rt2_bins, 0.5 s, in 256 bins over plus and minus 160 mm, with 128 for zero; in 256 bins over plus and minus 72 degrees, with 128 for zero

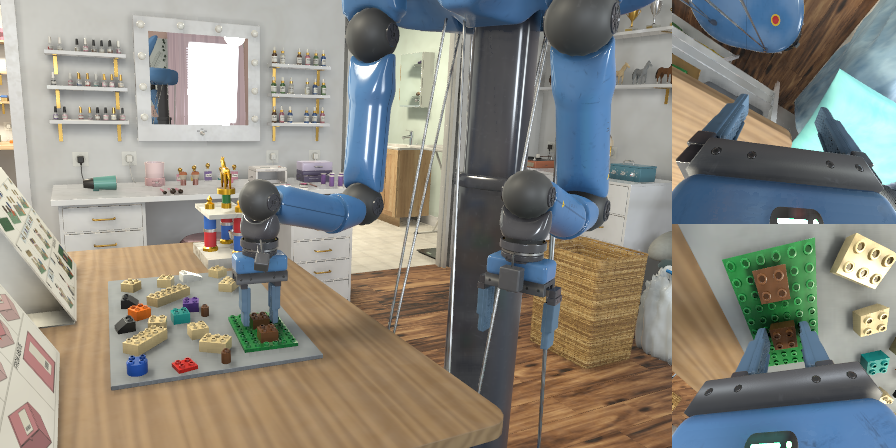R 414 -207 34, 0 0 -100, 87 -49 0, 43. L 250 219 78, 0 0 -100, 0 100 0, 94. Base. Camera 1091 534 424, -75 -62 -20, -64 77 3

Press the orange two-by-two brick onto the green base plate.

0 132 122 155 128 128 130 137 128 128 128 128 128 128 0 128 128 128
